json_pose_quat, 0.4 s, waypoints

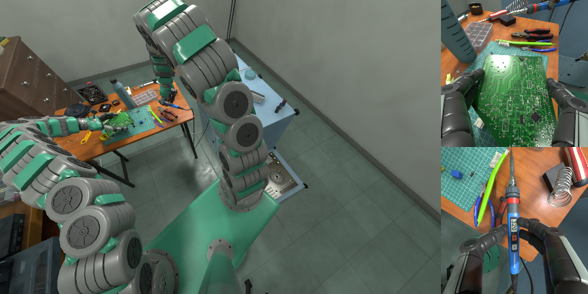R 683 -287 853, 26 8 -96, 33 -94 1, 12, tips 0 -17 145, 12 11 146, -12 12 146. L 782 -14 820, 1 -81 -58, -100 0 -1, 102, tips 0 61 146, 12 -56 146, -12 -59 146. Camera -3 -46 1474, 36 -35 -87, -70 -71 0
{"right": {"position": [0.683, -0.287, 0.853], "rotation": [0.019, -0.976, -0.166, -0.136], "gripper": 0.012, "thumb": [0.000, -0.017, 0.145], "index": [0.012, 0.011, 0.146], "middle": [-0.012, 0.012, 0.146]}, "left": {"position": [0.782, -0.014, 0.820], "rotation": [0.320, 0.625, -0.632, 0.328], "gripper": 0.102, "thumb": [0.000, 0.061, 0.146], "index": [0.012, -0.056, 0.146], "middle": [-0.012, -0.059, 0.146]}}

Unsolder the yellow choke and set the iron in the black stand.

{"right": {"position": [0.703, -0.323, 0.805], "rotation": [0.024, -0.974, -0.129, -0.184], "gripper": 0.000, "thumb": [0.000, 0.009, 0.132], "index": [0.012, -0.005, 0.140], "middle": [-0.012, -0.015, 0.130]}, "left": {"position": [0.772, 0.071, 0.841], "rotation": [0.321, 0.625, -0.634, 0.323], "gripper": 0.087, "thumb": [0.000, 0.025, 0.145], "index": [0.012, -0.038, 0.146], "middle": [-0.012, -0.025, 0.148]}}
